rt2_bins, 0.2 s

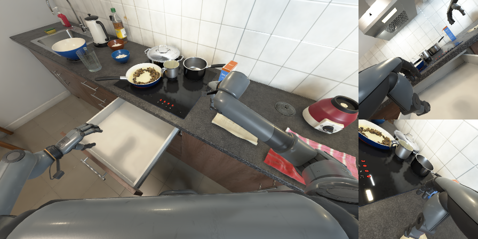R 546 -170 1050, 7 0 -100, 100 -1 7, 80, tips 16 -2 123, 28 95 125, 6 95 124, -17 95 121. L 407 403 948, 50 -32 -80, -68 43 -60, 62, tips 17 -8 123, 27 -86 125, 6 -86 125, -16 -86 121. Base. Head -2 55. Camera 122 -2 1491, 57 -2 -82, -3 -100 0

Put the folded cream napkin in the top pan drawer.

0 128 131 123 128 130 128 42 128 128 128 128 128 128 128 128 128 128 129 128 148 110 131 138 145 137 78 128 129 128 128 127 128 128 127 128 128 127 128 128 128 128 128 128
